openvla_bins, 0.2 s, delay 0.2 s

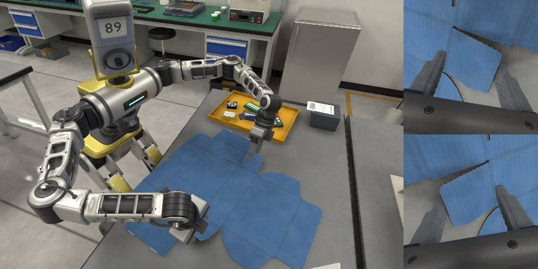R -9 266 723, 22 51 83, 52 -78 34, 61. L 196 79 954, -23 92 33, 52 -17 84, 61. Base. Camera 702, 1 -77 -64

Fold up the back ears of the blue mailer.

139 107 131 129 128 128 140 117 127 106 128 128 128 140 128 128 128
